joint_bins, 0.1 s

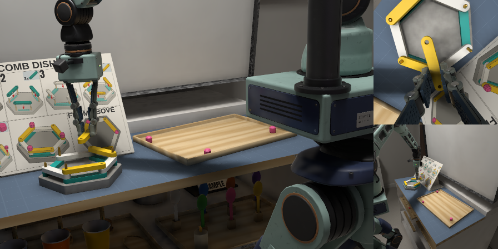R joints -48 52 -11 80 11 49 65, 470 384 112, 0 -1 -100, 52 85 -1, 17. Torso joints 371. Base. Camera -672 683 416, 86 -43 -26, -46 -89 -4

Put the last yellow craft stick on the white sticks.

124 135 127 114 129 135 137 0 128 128 128 128
